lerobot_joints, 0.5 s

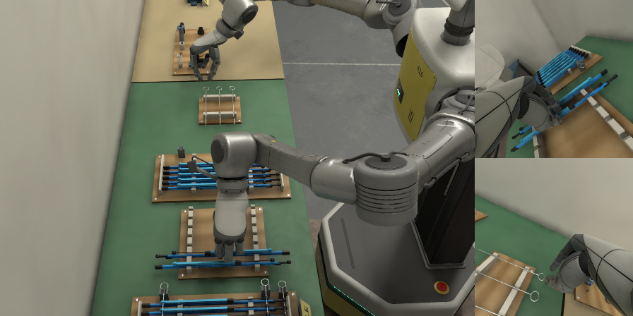R joints 56 62 -37 100 -118 74 -129, 666 -230 50, 2 21 -98, 100 -7 0, 4, tips 16 36 134, 17 65 136, 7 47 80, -11 43 72. L joints 96 70 -103 112 79 -97 147, 622 394 37, 0 0 -100, -4 -100 0, 2, tips 17 -40 135, 26 -59 136, 7 -59 135, -11 -43 71. Torso joints 503. Base. Camera 622 1062 1002, -3 -70 -71, -100 4 0
{"right_j1.pos": 55.6, "right_j2.pos": 62.3, "right_j3.pos": -37.1, "right_j4.pos": 99.8, "right_j5.pos": -117.7, "right_j6.pos": 74.0, "right_j7.pos": -128.7, "right_grip.pos": 4, "right_thumb_x.pos": 16.1, "right_thumb_y.pos": 36.0, "right_thumb_z.pos": 134.3, "right_index_x.pos": 17.0, "right_index_y.pos": 64.9, "right_index_z.pos": 135.6, "right_middle_x.pos": 6.7, "right_middle_y.pos": 47.1, "right_middle_z.pos": 80.1, "right_ring_x.pos": -10.6, "right_ring_y.pos": 43.4, "right_ring_z.pos": 71.7, "left_j1.pos": 95.9, "left_j2.pos": 69.9, "left_j3.pos": -102.9, "left_j4.pos": 112.4, "left_j5.pos": 78.8, "left_j6.pos": -97.1, "left_j7.pos": 147.5, "left_grip.pos": 2, "left_thumb_x.pos": 16.7, "left_thumb_y.pos": -40.0, "left_thumb_z.pos": 135.3, "left_index_x.pos": 26.1, "left_index_y.pos": -58.9, "left_index_z.pos": 136.0, "left_middle_x.pos": 7.0, "left_middle_y.pos": -58.5, "left_middle_z.pos": 134.9, "left_ring_x.pos": -10.8, "left_ring_y.pos": -43.2, "left_ring_z.pos": 71.0, "t1.pos": 503.4, "forward.pos": 0.0, "left.pos": 0.0, "turn_left.pos": 0.0}

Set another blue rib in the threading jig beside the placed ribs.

{"right_j1.pos": 55.6, "right_j2.pos": 62.4, "right_j3.pos": -37.0, "right_j4.pos": 99.9, "right_j5.pos": -117.7, "right_j6.pos": 74.0, "right_j7.pos": -128.7, "right_grip.pos": 3, "right_thumb_x.pos": 15.9, "right_thumb_y.pos": 36.6, "right_thumb_z.pos": 133.6, "right_index_x.pos": 16.1, "right_index_y.pos": 65.0, "right_index_z.pos": 135.8, "right_middle_x.pos": 6.7, "right_middle_y.pos": 47.0, "right_middle_z.pos": 79.8, "right_ring_x.pos": -10.5, "right_ring_y.pos": 43.6, "right_ring_z.pos": 71.5, "left_j1.pos": 97.3, "left_j2.pos": 70.7, "left_j3.pos": -101.9, "left_j4.pos": 112.5, "left_j5.pos": 80.1, "left_j6.pos": -98.5, "left_j7.pos": 146.2, "left_grip.pos": 0, "left_thumb_x.pos": 18.8, "left_thumb_y.pos": -55.1, "left_thumb_z.pos": 130.5, "left_index_x.pos": 24.4, "left_index_y.pos": -53.8, "left_index_z.pos": 133.9, "left_middle_x.pos": 6.0, "left_middle_y.pos": -53.4, "left_middle_z.pos": 132.6, "left_ring_x.pos": -10.8, "left_ring_y.pos": -43.6, "left_ring_z.pos": 66.9, "t1.pos": 503.3, "forward.pos": 0.1, "left.pos": 0.2, "turn_left.pos": 0.0}
